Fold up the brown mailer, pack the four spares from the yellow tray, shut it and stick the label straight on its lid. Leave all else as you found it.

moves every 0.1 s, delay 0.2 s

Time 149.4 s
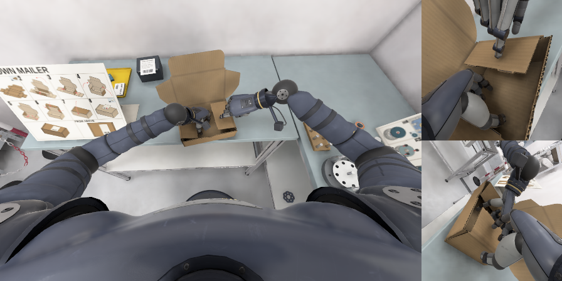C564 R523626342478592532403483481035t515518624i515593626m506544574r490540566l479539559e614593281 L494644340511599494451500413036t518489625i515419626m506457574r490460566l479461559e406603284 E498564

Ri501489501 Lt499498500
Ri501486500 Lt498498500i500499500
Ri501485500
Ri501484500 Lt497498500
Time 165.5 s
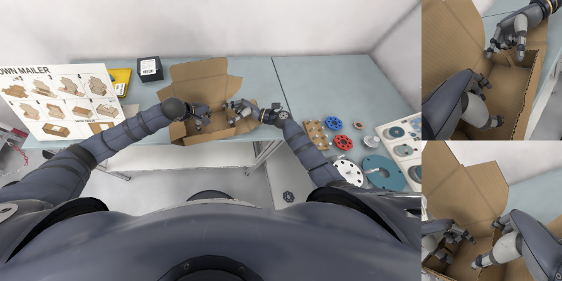C563 R521632351407533482478492597053t526499626i519589628m506545565r490542557l478542552e599615263 L495631340511599494451501413041t514491625i515412625m506457574r490460566l479461559e405599289 E498564

L471467488501501500500
L463475485503501498500
L464488484509503495500
L468500483516506492500
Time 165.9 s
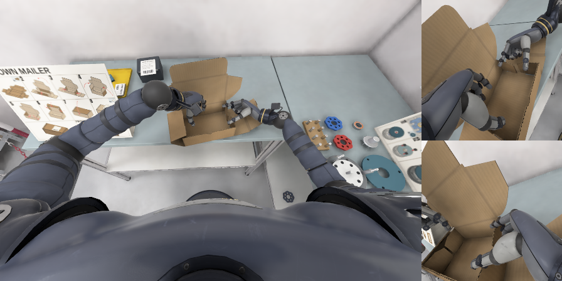C563 R521632351407533482478492597053t526499626i519589628m506545565r490542557l478542552e599615262 L483613334512599497451504413043t515493625i515413625m506457574r490460566l479461559e393591286 E498564

L472508483522507490500
L474512484524507489500
L479512487520506491500e472474445
L484510490516505493500e483480459
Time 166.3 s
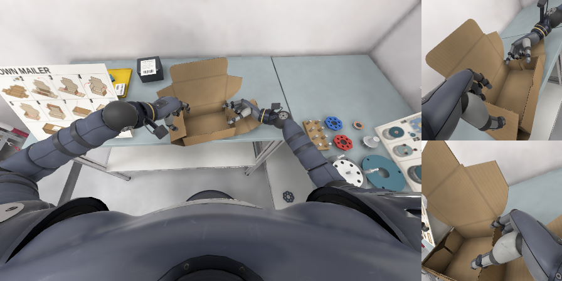C563 R521632351407533482478492597054t526499626i519589628m506545565r490542557l478542552e599615263 L472613327525594522446532422043t515493625i515413625m506457574r490460566l479461559e374584258 E498564

L487510492514505493500
L487510492513505493500
L487510492513505494500
L487510493513504495500
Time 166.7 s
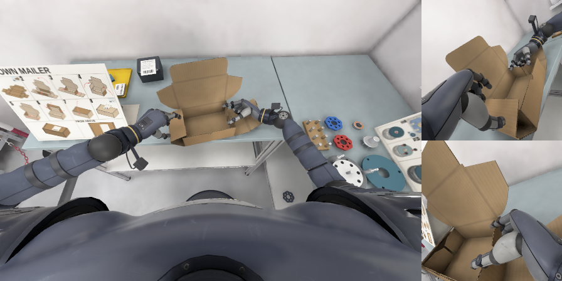C563 R521632351407533482478492597053t526499626i519589628m506545565r490542557l478542552e599615263 L464616322539581544446559440043t515493625i515413625m506457574r490460566l479461559e369579240 E498564

L487510494512504495500
L485511493514505493500
L481513490518506491500
L480514488519505491500
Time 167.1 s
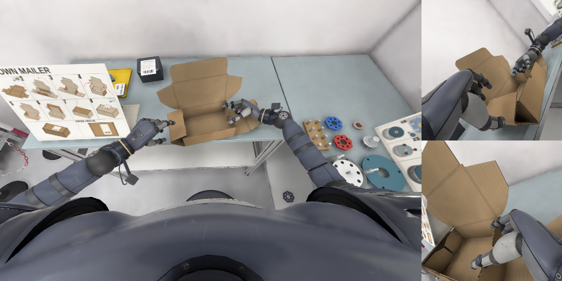C563 R521632351407533482478492597053t526499626i519589628m506545565r490542557l478542552e599615263 L460619318548569554447572455043t515493625i515413625m506457574r490460566l479461559e376588221 E498564

L485511492514504494500
L493506498508502496500
L498503503503501498500
hold
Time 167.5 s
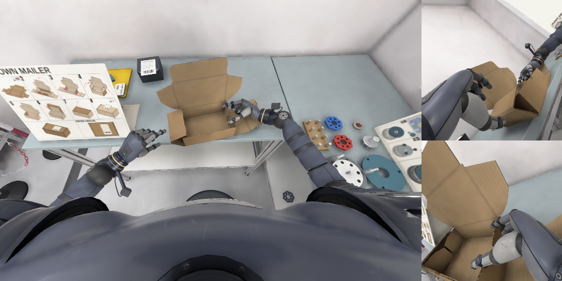C563 R521632351407533482478492597053t526499626i519590628m506545565r490542557l478542552e599615263 L453623313558549565453585478043t515493625i515413625m506457574r490460566l479461559e387596210 E498564

hold
hold
hold
hold
